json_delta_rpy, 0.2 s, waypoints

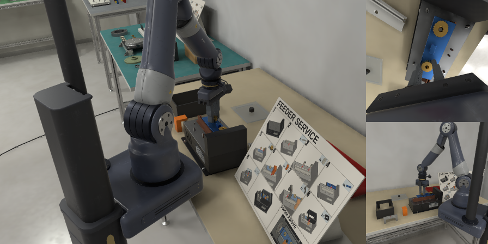R 393 90 974, 0 0 -100, -98 -20 0, 27. Base. Camera -449 -792 1629, 54 69 -48, 75 -66 -10

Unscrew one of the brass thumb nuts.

{"arm": {"position": {"x": -0.2, "y": 0.0, "z": -0.1}, "rotation": {"roll": 0.0, "pitch": 0.0, "yaw": 54.4}, "grip": 0.00}, "base": {"forward": 0.0, "left": -0.6, "turn_left": 0.0}}
